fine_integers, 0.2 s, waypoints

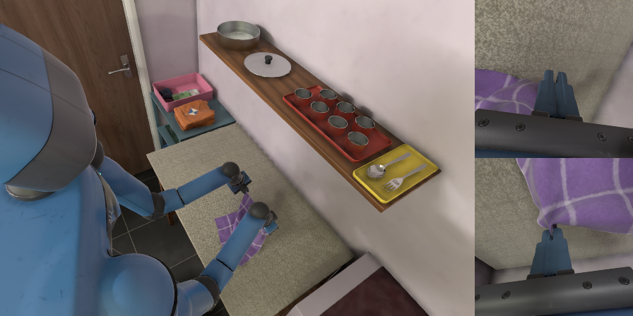R 608 -33 101, 41 0 -91, 0 100 0, 2. L 621 179 102, 42 1 -91, 91 0 42, 5. Base. Camera 127 -370 1147, 41 52 -75, 83 -55 7
60817,-3257,10147,-8,27148,-22,213,62141,17901,10183,19865,19833,4520,504,0,0,0

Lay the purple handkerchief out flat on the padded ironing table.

63038,-3520,7647,-1,26721,-39,0,64362,17638,7683,19601,19581,4861,178,22,55,3
